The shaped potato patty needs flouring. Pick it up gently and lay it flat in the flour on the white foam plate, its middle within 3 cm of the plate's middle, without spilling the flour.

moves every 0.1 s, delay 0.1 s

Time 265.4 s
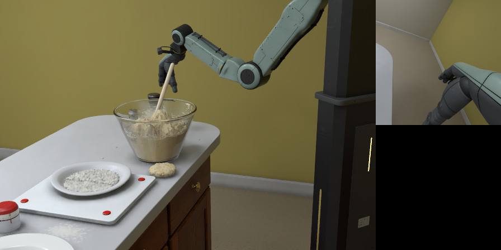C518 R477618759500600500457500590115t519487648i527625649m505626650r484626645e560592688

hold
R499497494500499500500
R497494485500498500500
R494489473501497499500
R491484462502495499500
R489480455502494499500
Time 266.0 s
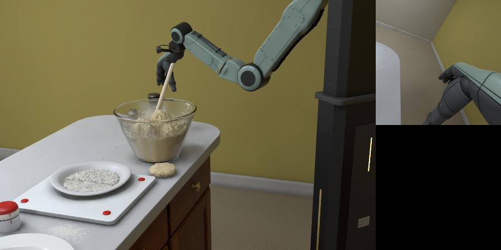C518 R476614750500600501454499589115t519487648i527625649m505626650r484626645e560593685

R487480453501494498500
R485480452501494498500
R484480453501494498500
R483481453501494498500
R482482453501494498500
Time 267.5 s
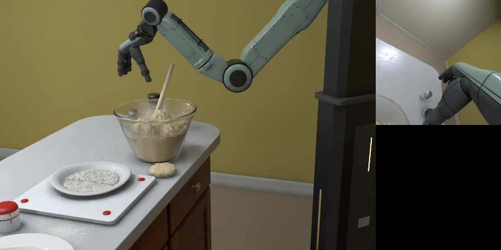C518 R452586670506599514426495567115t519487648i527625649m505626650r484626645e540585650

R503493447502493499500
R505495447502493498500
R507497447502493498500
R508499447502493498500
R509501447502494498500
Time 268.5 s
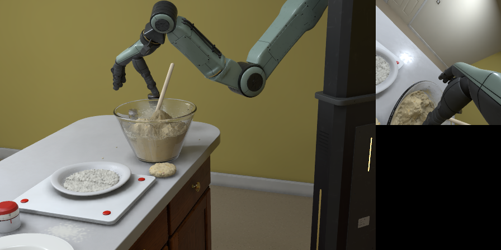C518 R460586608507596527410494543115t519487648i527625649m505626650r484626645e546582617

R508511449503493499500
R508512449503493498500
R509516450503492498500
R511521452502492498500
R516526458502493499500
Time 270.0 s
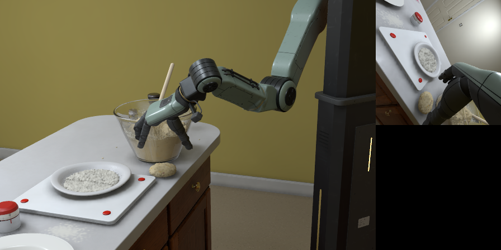C518 R482617574503591540401496516115t519487648i527625649m505626650r484626645e567592609

R500504504
R500511508
R500519512
R500525516
R500528518501500501500
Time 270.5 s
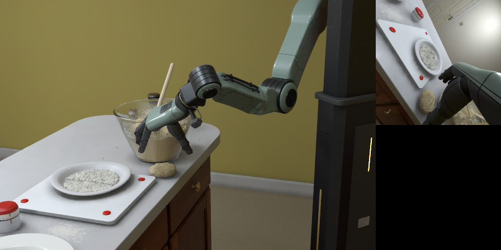C518 R482624579503591541401496516115t519487648i527625649m505626650r484626645e569595613

R500528518
R500527518
R500526518
R500522515
R500516511
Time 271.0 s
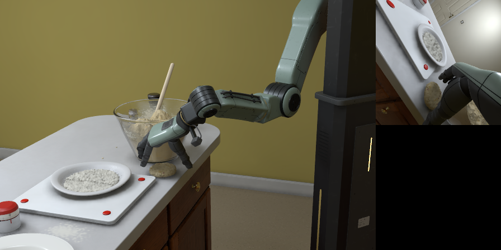C518 R482639588503591541401496516115t519487648i527625649m505626650r484626645e574600621

R505512506499500505500
R512510502497499511500
R518508499495499513500
R521504499493499511500
R522503499492498509500
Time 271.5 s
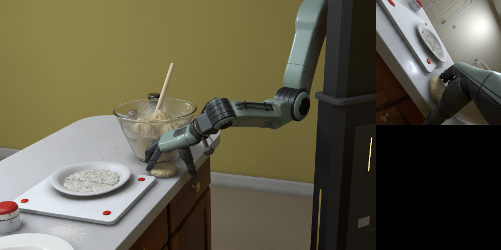C518 R488644589487593534403480516115t519487648i527626649m505626650r484626645e586606630

R521505499491497508500
R519505499492498507500
R517504499493498505500
R512499496497496502500i500499500
R505493492503492499500
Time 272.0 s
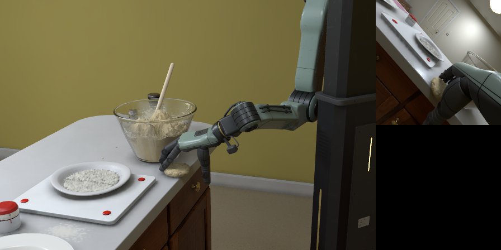C518 R497645588475594521405472514115t519487648i527625649m505626650r484626645e597610640

R500491491508485496500i500499500
R500492492512477494500
R502492493514473493500i500501500
R504492494515472493500
R505493496515472493500
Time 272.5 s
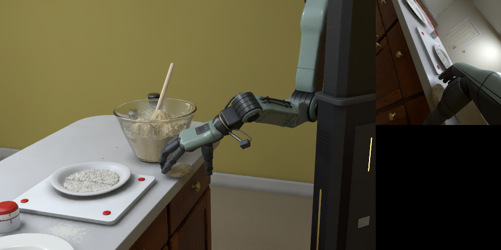C518 R498641584474592530405482473115t519487648i527626649m505626650r484626645e598610641

R505493496515473492500
R506493498515473492500
R507494501515472492500
R508495503515472492500
R508496505515472492500
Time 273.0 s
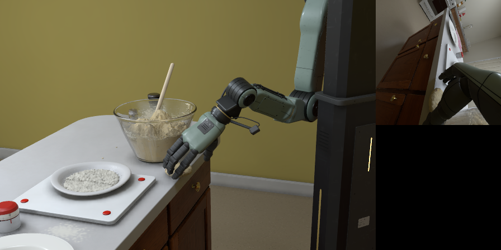C518 R501637583467585541433509426115t519487647i527626649m505626650r484626645e596610641

R507499507515472492500
R506501509516471492500
R503505510517471491500
R500507511517470490500
R496509510518469490500
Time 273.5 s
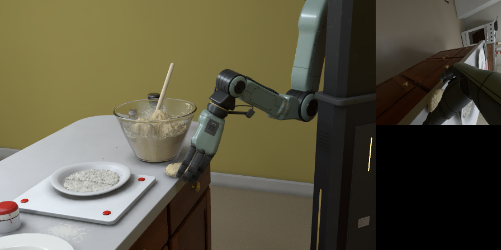C518 R504638588455578544484542411115t519487647i527626649m505626650r484626645e593610640

R493510508519467490500
R490510505520466489500t500502501i500497501m500497500r500497500
R487509504520466489500t500505501i500495501m500495500r500495500
R485507503519468490500m500495500r500495500
R485505502516474492500t500505501i500495500m500495500r500495500
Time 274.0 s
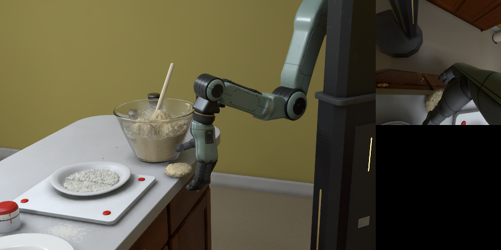C518 R498643591442572539546568442114t519489648i527621650m505622650r484622645e581606632

R488503501511481494500
R494501500506490497500
R498500500
R500500500500500500500
hold
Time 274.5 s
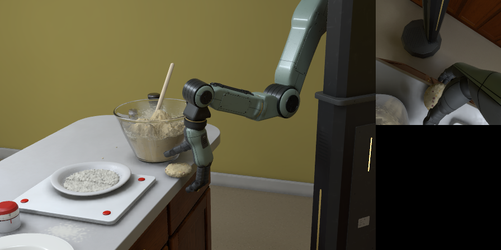C518 R493644591439571535562571466105t520494650i527618650m505619650r484619645e574602627

R500502501
R498508501
R495515501t500499500i500501500m500501500r500501500
R494517502499501500500i500502500
R495515502t500501500i500497500m500498500r500498500
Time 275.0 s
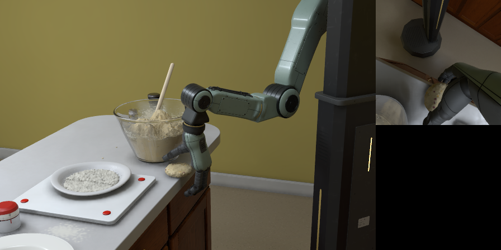C518 R491649592439571535562570465107t519493649i527619650m505619650r484619645e573602628

R497511501t500504500i500495500m500495500r500495500
R498507500t500506500i500495500m500493500r500494500
R500501499499499499500t500508500i500495500r500495500
R502496499499499498500t500510500i500493500m500494500r500494500
R503494499499500498500t500511500i500491500m500495500r500495500
